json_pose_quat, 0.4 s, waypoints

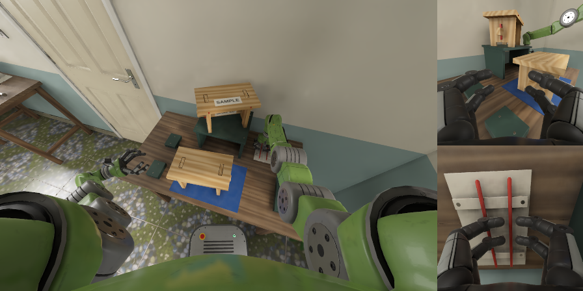R 618 -292 19, -1 0 -100, 33 95 0, 16, tips 18 -16 130, 18 16 131, -18 16 131, -18 -16 131. L 468 381 174, 45 -90 0, -90 -45 1, 56, tips 18 36 136, 18 -36 136, -18 -37 147, -18 38 146. Base. Camera 107 0 833, 55 -1 -83, -1 -100 0
{"right": {"position": [0.618, -0.292, 0.019], "rotation": [0.003, -0.165, -0.986, 0.001], "gripper": 0.016, "thumb": [0.018, -0.016, 0.130], "index": [0.018, 0.016, 0.131], "middle": [-0.018, 0.016, 0.131], "ring": [-0.018, -0.016, 0.131]}, "left": {"position": [0.468, 0.381, 0.174], "rotation": [0.374, 0.603, -0.371, 0.599], "gripper": 0.056, "thumb": [0.018, 0.036, 0.136], "index": [0.018, -0.036, 0.136], "middle": [-0.018, -0.037, 0.147], "ring": [-0.018, 0.038, 0.146]}, "base": [0.000, 0.000, 0.000]}

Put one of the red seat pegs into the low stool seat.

{"right": {"position": [0.618, -0.291, 0.011], "rotation": [0.000, -0.165, -0.986, 0.001]}, "left": {"position": [0.467, 0.382, 0.174], "thumb": [0.018, 0.035, 0.136], "middle": [-0.018, -0.038, 0.147], "ring": [-0.018, 0.037, 0.147]}}
